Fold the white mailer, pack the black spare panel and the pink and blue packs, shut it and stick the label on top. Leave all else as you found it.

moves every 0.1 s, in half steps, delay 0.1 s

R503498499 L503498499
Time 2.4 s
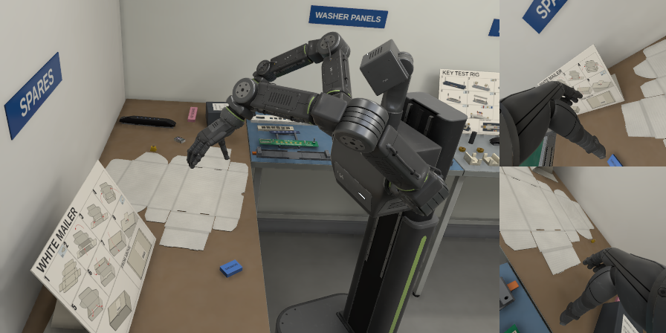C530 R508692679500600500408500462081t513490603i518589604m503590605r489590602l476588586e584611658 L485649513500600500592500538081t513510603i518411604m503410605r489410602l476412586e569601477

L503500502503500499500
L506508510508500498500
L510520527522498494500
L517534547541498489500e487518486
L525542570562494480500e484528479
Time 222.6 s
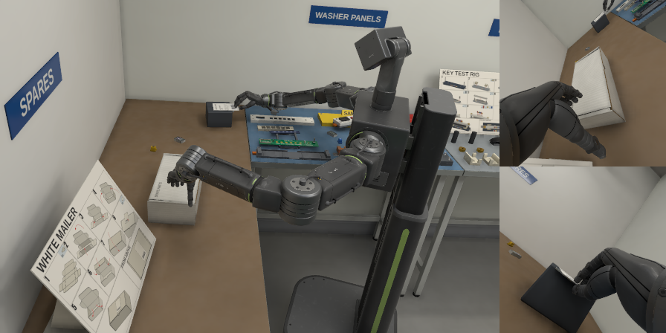C530 R502706733419556486444417491002t512529605i518544606m503544606r489542603l477544592e606672705 L467691533498600506540507409081t513510603i518410604m503411605r489410602l476412586e542650475

Rt501508498i500497499m500497499r500499499l500498499
hold
hold
R497486498499500506500
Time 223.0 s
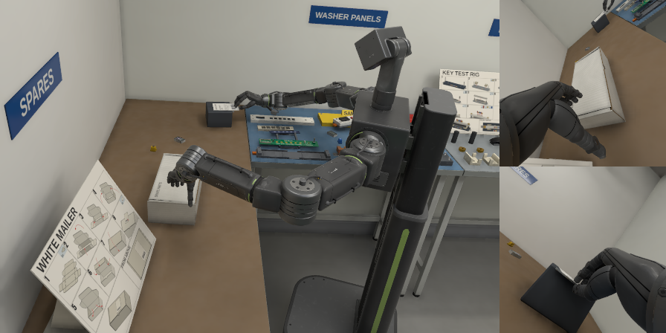C530 R502706733418556487444417491001t513530604i518543605m503544606r489542602l477540591e606672705 L467692533498600506541507409081t513510603i518410604m503411605r489410602l476412586e542650475

R492472498498500511500
R484458495497500512500
R478450494498500511500t500505499i499497499
R473444494t500504499r501498499
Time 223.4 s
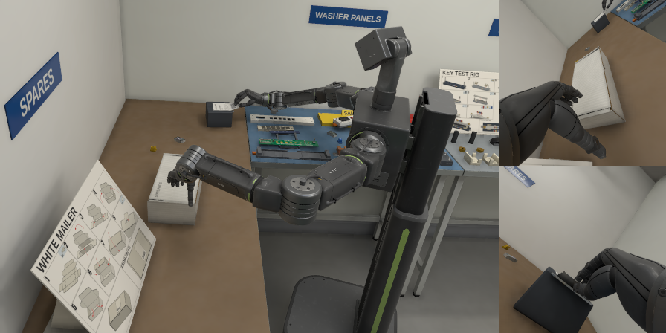C530 R501703733417553486447415491000t513532604i518543605m503543605r489542602l477540591e605672705 L468691533497600506540507409081t513510603i518410604m503411605r489410602l476412586e542650475

R472440493r501499500
R472438493
R470438492i500496498
R470438492m501498499
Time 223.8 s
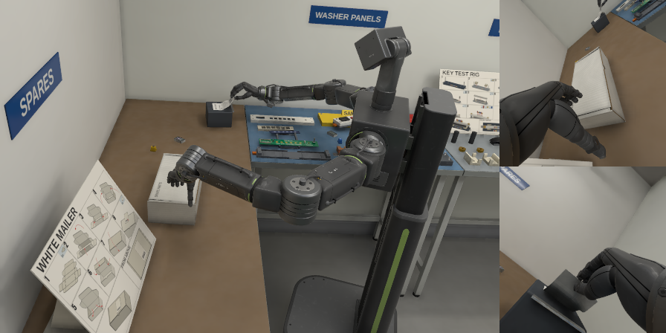C530 R496694733415551486450414492000t513533604i517543605m503543605r490541602l477540591e604669706 L467692533498600506540507409081t513510603i518410604m503411605r489410602l476412586e542650475

R475436495
R488430497
R502428501
R507444500
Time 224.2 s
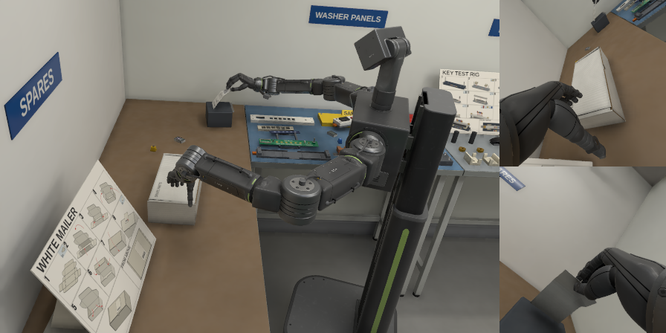C530 R491683732415551486450414492000t513533604i517543605m504543605r490541602l477540591e602665706 L467692533498600506541507409081t513510603i518410604m503411605r489410602l476412586e542650475

R507468500
R504488498499500502500
hold
hold
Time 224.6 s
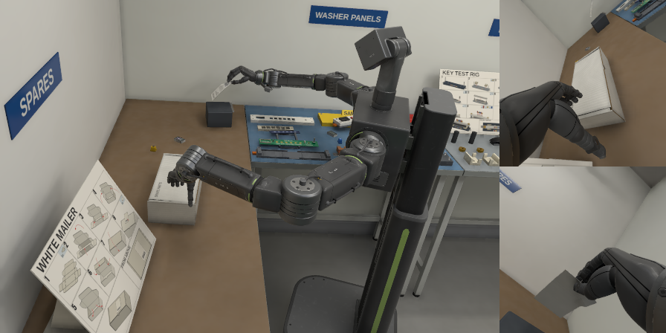C530 R492676732415550486450414492000t513533604i517543605m504543605r490541602l477540591e604662707 L467691533497600506541507409081t513510603i518410604m503411605r489410602l476412586e542650475

hold
R494494458499496495500
R486488416495490488500
R478484381496488484500
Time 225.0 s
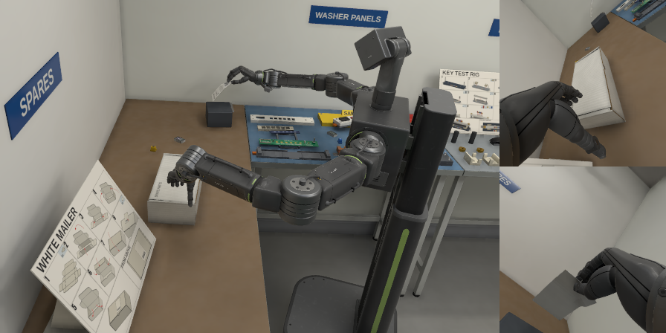C530 R491676731415550486450414492000t513533604i517543605m504543605r490541602l477540591e604662707 L467692533498600506541507409081t513510603i518410604m503411605r489410602l476412586e542650475

R477482371497488482500
R476482369497490485500
R476484369497492485500
R478484370498494487500
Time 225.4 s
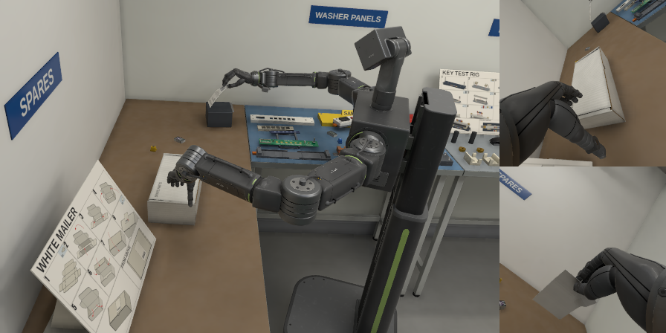C530 R487674711421558479443419491000t513533604i517543605m504543605r490541602l477540591e606659708 L467692533498600506541507409081t513510603i518410604m503411605r489410602l476412586e542650475

R478484370500494488500
R478486370501496491500
R476488369501496491500
R476488369502498492500
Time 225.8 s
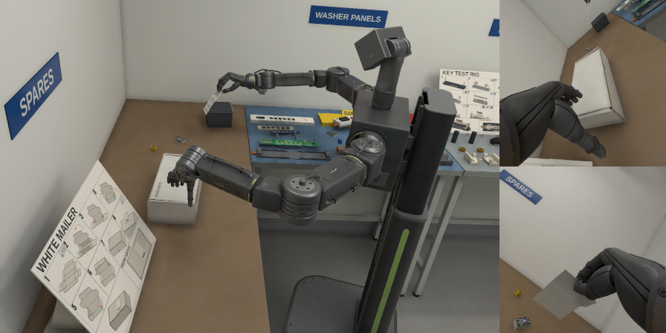C530 R483671689426563476437423490000t513533604i517543605m504543605r490541602l477540591e603656708 L467692533498600506541507409081t513510603i518410604m503411605r489410602l476412586e542650475

R477490367501498494500
R479490368503498495500
R479492368
R479492368503500499500
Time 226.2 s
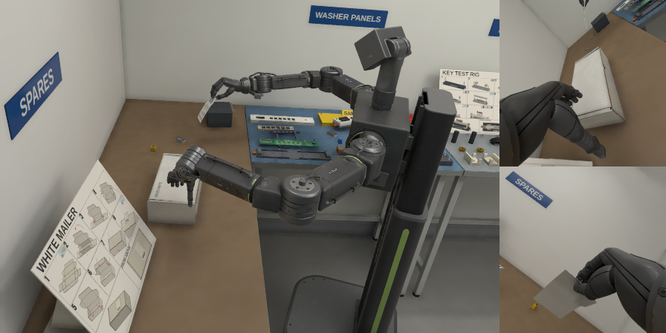C530 R478670667429566476434426488000t513533604i517543605m504543605r490541602l477540591e595656705 L467692533498600506541507409081t513510603i518410604m503411605r489410602l476412586e542650475

R479494368504502500500
R478496370503504502500
R478498370502504504500
R479502368501504505500e420532435
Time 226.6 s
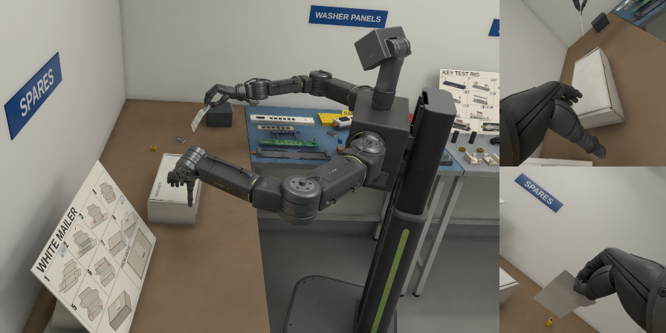C530 R474669645429567478434426487000t513533604i517543605m504543605r490541602l477540591e583660699 L467692533498600506541507409081t513510603i518410604m503411605r489410602l476412586e542650475

R479502368502506508500
R479504368502508508500
R481506369501508510500
R481512369500510512500e429542399
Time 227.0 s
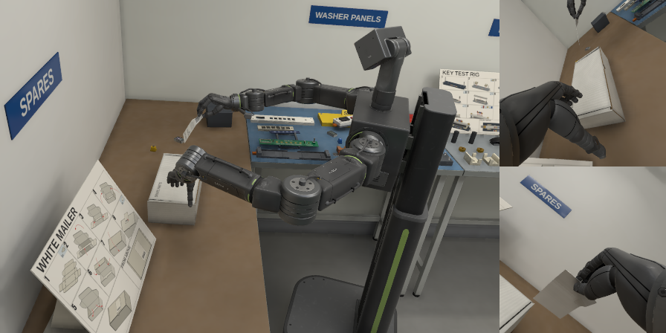C530 R470670626427566481435425488000t513533604i517543605m504543605r490541602l477540591e570666688 L467692533498600506541507409081t513510603i518410604m503411605r489410602l476412586e542650475

R482516372501512514500e436544391
R482524372500514516500e442546381
R482530372499516518500e452552371
R481544376500520521500e462554361
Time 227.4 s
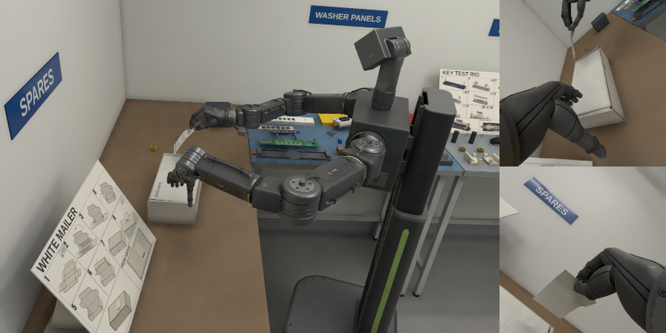C530 R465672604422561486440421491000t513533604i517543605m504543605r490541602l477540591e558673671 L467692533498600506541507409081t513510603i518410604m503411605r489410602l476412586e542650475

R485550385500520521500
R492538422500516516500
R499520458
hold
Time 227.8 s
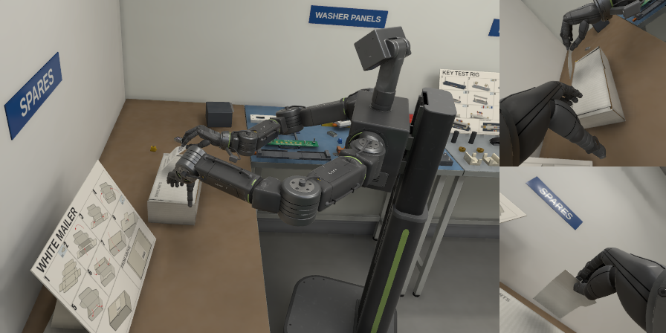C530 R461679584415552495448415497000t513533604i517543605m504543605r490541602l477540591e553681649 L467692533498600506541507409081t513510603i518410604m503411605r489410602l476412586e542650475

hold
hold
hold
hold
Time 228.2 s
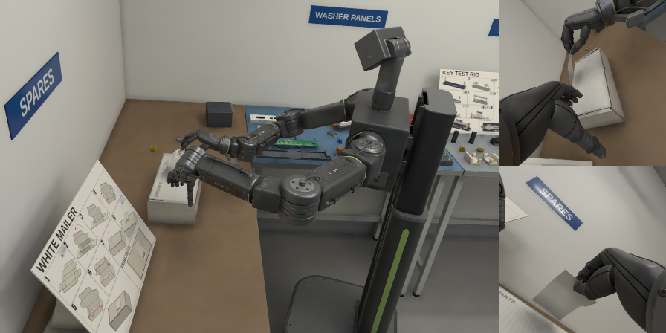C530 R461680581413550497450413499000t513533604i517543605m504543605r490541602l477540591e553682647 L467692533498600506540507409081t513510603i518410604m503411605r489410602l476412586e542650475

hold
R501498505
hold
hold
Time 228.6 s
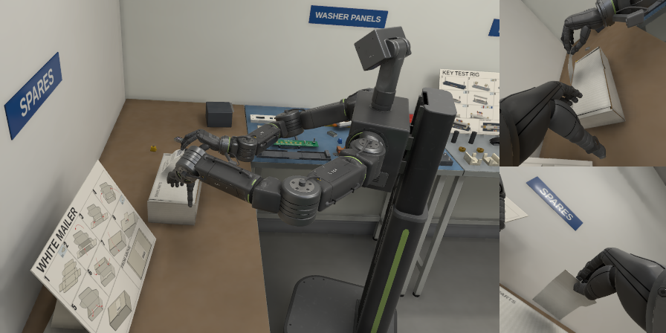C530 R461680581413550497450413499000t513533604i517543605m504543605r490541602l477540591e553682647 L467692533498600506541507409081t513510603i518410604m503411605r489410602l476412586e542650475

R503498502
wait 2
R503516502 L493500524498502499500
R508536502501500498500 L484504548496504500500
R515552502502500489500 L475506567494506499500
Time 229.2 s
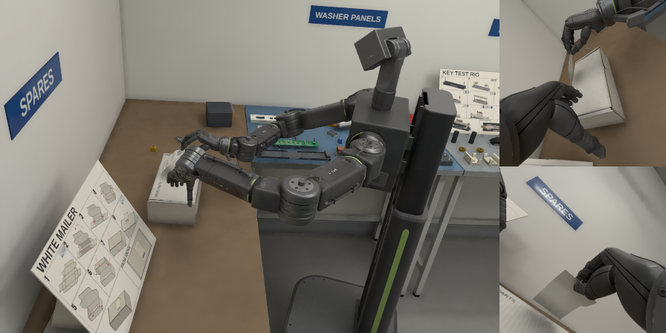C530 R461681581413550497450413499000t513533604i517543605m504543605r490541602l477540591e553682647 L467692534498600506540507409081t513510603i518410604m503411605r489410602l476412586e541650475

R524556502500500479500e506514501 L474506573494506499500e448494553
R530554501502500469500 L474506573494506499500e450492559
R531554502502500460500 L474506573494506499500
R527552502503500455500 L474506573494506499500
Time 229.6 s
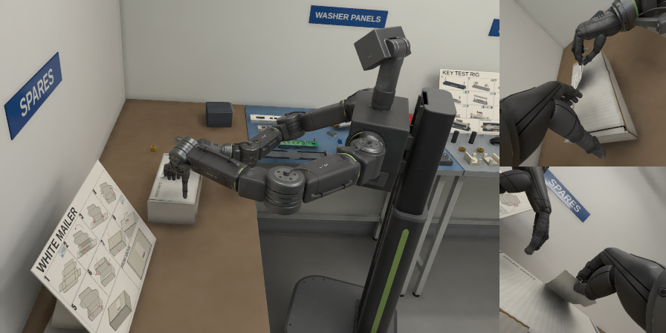C530 R464691581420560497440420498000t513533604i517543605m504543605r490541602l477540591e554685648 L462693546499600502537503407081t513510603i518410604m503411605r489410602l476412586e533649483

R520548502503500455500 L474506573494504499500
R513532501501500466500 L474506573494504499500
L475506571494504499500
R504504500 L475506571494506499500
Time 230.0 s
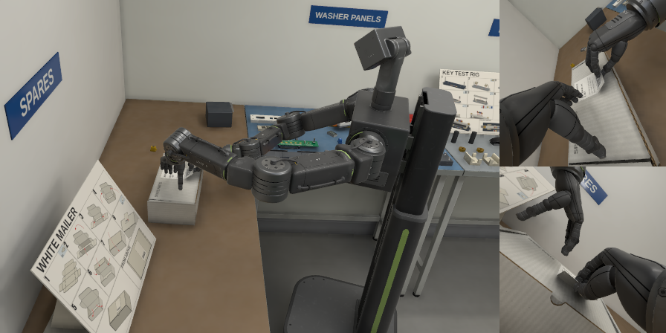C530 R468699582436577498423436498000t513532604i517543605m504543605r490541602l477540591e554685648 L458695558501600499534499406081t513510603i518410604m503411605r489410602l476412586e526649494

L476508569494506499500
Ri500498500r500498499 L482518555
L490530538
L496540519
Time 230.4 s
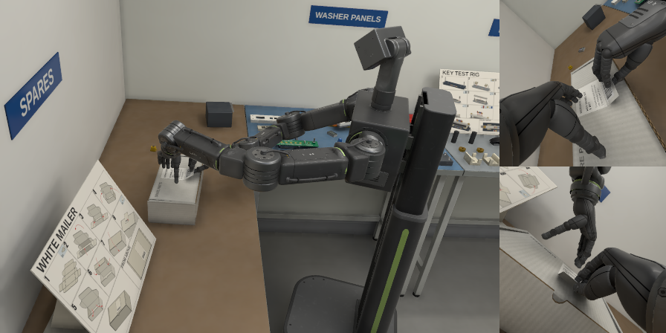C530 R468700581437578498422437498000t513532604i517543605m504543605r490541602l477540591e554684648 L454697569502600496531495405081t513510603i518410604m503411605r489410602l476412586e520650507

L500542507500502500500e495514516
L502530501e495512513
hold
hold
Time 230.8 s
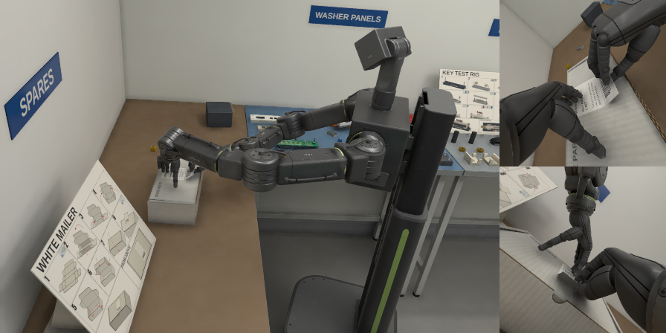C530 R468700581437578498422437498000t513532604i518542605m504542605r489541602l477540591e554685648 L453702570501600496530496405081t513510603i518410604m503411605r489410602l476412586e520652509

hold
hold
R502494504502490489500t500502499i500499499m500499499r500499500
R504488505502480476500t499500500i500499500m500499500r500499500
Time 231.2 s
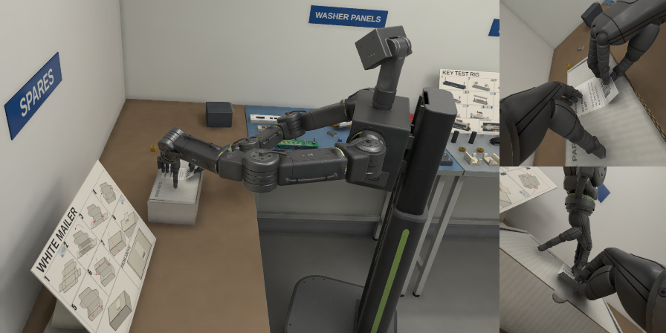C530 R468700581437578498422437497000t513532604i518542605m504542605r489541602l477540591e554684648 L453702570501600497530497405081t513510603i518410604m503411604r489410602l476412586e520652509

R507486504505474468500t500499500i500501500m500501500r500501500l500501500 L503510502m500499502
R510486503505472464500t500498500i500502500m500502500r500503500l500502500
R510488503508472463500t499497500i500505501m500503500r500504500l500503500
R510490503509472461500t500497500i500503500m500504500r500504500l500504500e480440511
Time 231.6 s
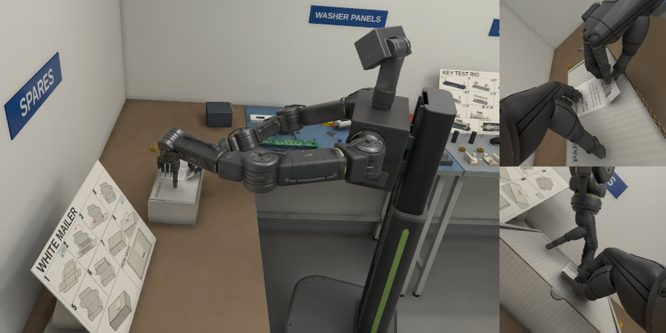C530 R469699582453588493414452485001t513530605i517543606m504544605r489543602l477541591e553679651 L453702570501600498530498405081t513510603i518410604m505412605r489410602l476412586e520652509

R504490505511474460500t500490499i500512499m500510500r500508500l499513500 Lm498497501
R500492507511476460500t500482499i500519497m500510500r500518500l500515501
R497492510512478459500t499474499i500526495m500513500r500520500l500520501 Lm497496501
R493494512514480460500t500476499i500520498m500515500l500520500
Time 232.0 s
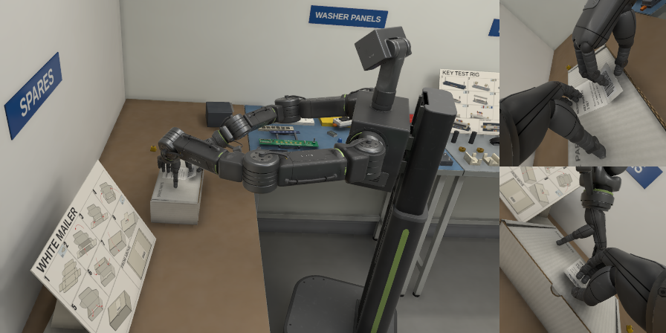C530 R470699582474596493409474469023t513520604i517557605m504554605r489556602l477555592e550670652 L453702570501600498530498405081t513510603i518410604m505411605r489410602l476412586e520653509

R487500511515480458500t500491500i500509501m500514500r500510500
R485502510515482462500t500500501m500510500r500507500e484454444 Lm497497500
R489500507510486474500t500504501i500499502e488462456
Re493478475
